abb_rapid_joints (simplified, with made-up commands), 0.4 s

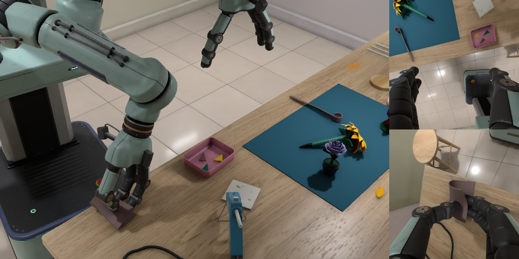R joints -24 80 0 34 -75 102 -110, 762 -32 37, 9 -42 -90, -37 83 -42, 7, tips 0 2 169, 15 28 178, -15 36 177. L joints -4 28 -16 77 -38 86 58, 629 383 229, 0 0 -100, 0 -100 0, 152, tips 0 92 177, 15 -91 178, -15 -91 178. Torso joints 402. Camera 1375 -238 745, -65 43 -62, 55 84 1
T_ROB_R: MoveAbsJ [-23.9,80.2,0.1,33.8,-74.8,101.7,-109.8], v10, fine, tool0;
T_ROB_R: g_MoveTo 7.4;
T_ROB_R: Set_thumb [0.0,2.4,168.8];
T_ROB_R: Set_index [15.2,28.3,178.0];
T_ROB_R: Set_middle [-15.2,36.3,177.2];
T_ROB_L: MoveAbsJ [-4.1,28.3,-16.2,76.8,-37.9,86.4,58.3], v10, fine, tool0;
T_ROB_L: g_MoveTo 152.3;
T_ROB_L: Set_thumb [0.0,92.1,176.6];
T_ROB_L: Set_index [15.2,-90.6,178.0];
T_ROB_L: Set_middle [-15.2,-90.6,178.0];
Set_torso [401.7];

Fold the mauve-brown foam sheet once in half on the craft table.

T_ROB_R: MoveAbsJ [-23.9,80.5,0.1,33.5,-74.8,101.8,-109.9], v10, fine, tool0;
T_ROB_R: g_MoveTo 12.1;
T_ROB_R: Set_thumb [0.0,2.8,168.5];
T_ROB_R: Set_index [15.2,36.3,177.9];
T_ROB_R: Set_middle [-15.2,39.0,177.9];
T_ROB_L: MoveAbsJ [-4.1,28.4,-16.2,76.7,-37.9,86.4,58.3], v10, fine, tool0;
